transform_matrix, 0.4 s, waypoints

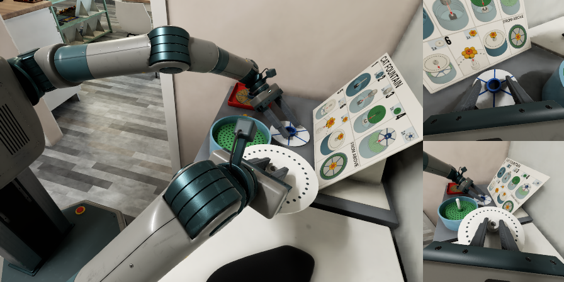R 797 103 181, 33 79 -52, 92 -39 0, 31. L 849 461 26, 76 -32 -57, -39 -92 0, 72. Base. Camera 763 -252 552, -21 71 -67, 95 30 3
right matrix: 0.199 0.922 0.333 0.797 0.483 -0.388 0.785 0.103 0.853 0.004 -0.522 0.181; gripper: 0.031
left matrix: 0.522 -0.389 0.759 0.849 -0.219 -0.921 -0.321 0.461 0.825 0.001 -0.566 0.026; gripper: 0.072
base: 0.000 0.000 0.000

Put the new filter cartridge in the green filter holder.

right matrix: 0.199 0.922 0.333 0.797 0.481 -0.388 0.786 0.103 0.854 0.004 -0.521 0.181; gripper: 0.000
left matrix: 0.520 -0.389 0.760 0.849 -0.222 -0.921 -0.320 0.462 0.825 -0.002 -0.566 0.026; gripper: 0.031
